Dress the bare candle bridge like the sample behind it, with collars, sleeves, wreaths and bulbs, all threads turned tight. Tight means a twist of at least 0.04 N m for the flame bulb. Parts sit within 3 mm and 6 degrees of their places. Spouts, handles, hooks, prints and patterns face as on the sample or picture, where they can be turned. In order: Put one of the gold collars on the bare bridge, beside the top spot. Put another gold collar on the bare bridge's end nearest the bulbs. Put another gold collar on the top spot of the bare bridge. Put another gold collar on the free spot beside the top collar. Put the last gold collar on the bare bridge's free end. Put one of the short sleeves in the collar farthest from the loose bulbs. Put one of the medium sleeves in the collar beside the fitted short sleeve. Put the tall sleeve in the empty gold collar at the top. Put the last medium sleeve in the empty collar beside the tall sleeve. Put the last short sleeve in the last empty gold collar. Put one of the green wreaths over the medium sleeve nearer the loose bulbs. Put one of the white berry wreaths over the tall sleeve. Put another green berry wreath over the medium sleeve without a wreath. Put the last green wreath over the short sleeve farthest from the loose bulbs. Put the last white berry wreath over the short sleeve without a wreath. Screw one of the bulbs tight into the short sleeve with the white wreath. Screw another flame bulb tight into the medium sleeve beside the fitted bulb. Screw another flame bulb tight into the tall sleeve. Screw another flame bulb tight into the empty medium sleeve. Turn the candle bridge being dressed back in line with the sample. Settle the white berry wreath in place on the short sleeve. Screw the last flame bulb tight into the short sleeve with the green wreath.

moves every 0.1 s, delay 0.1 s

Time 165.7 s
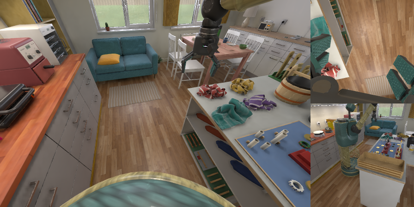C543 R550563369500600500404500528112e609473274 E516543

B520498415
B520498416
B520498418
B519499421
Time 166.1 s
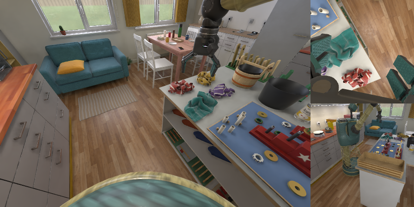C543 R550563369500600500404500528112e610473274 E516543

B518499426
B517499427
B516499431
B515499438
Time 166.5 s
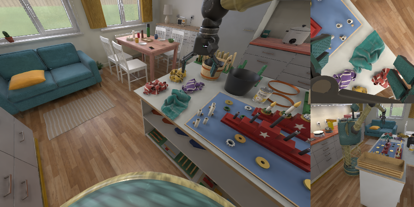C543 R550563369500600500404500528112e610473274 E516543

B514499443
R498500500 B513499449
B511499454
B509499460
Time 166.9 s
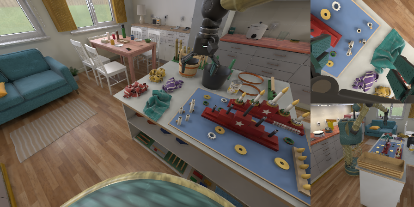C543 R550563369500600500404500528112e610473273 E516543

R499499500 B508499467
B507500475
R498500501 B505500482
B503500488
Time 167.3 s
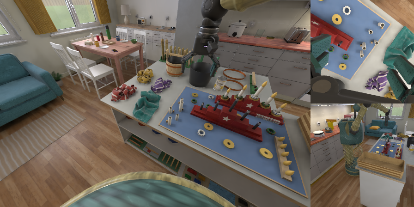C543 R550563370500600500404500528112e611473272 E516543

B501500494
R499500500
hold
hold
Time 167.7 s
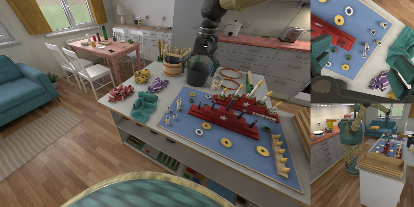C543 R549563370500600500404500528112e611473272 E516543

hold
hold
E493500
E471500
E438500
